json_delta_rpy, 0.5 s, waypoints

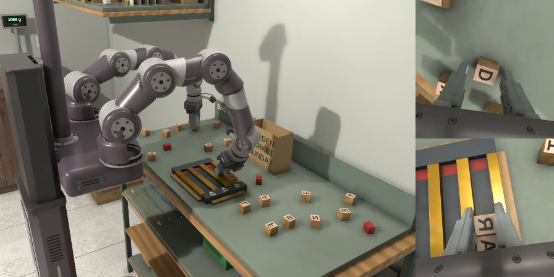R 451 -138 861, 0 61 -79, 100 1 1, 29. L 607 324 853, 7 5 -100, -76 -64 -9, 48. Base. Camera -264 -1144 1526, 50 77 -40, 84 -54 2

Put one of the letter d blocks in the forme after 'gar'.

{"right": {"position": {"x": 0.2, "y": -1.0, "z": 0.1}, "rotation": {"roll": 0.0, "pitch": 0.1, "yaw": 0.0}, "grip": 0.47}, "left": {"position": {"x": -0.1, "y": 0.8, "z": -9.5}, "rotation": {"roll": 0.0, "pitch": -0.2, "yaw": 0.0}, "grip": 0.20}, "base": {"forward": 0.0, "left": -0.2, "turn_left": 0.0}}
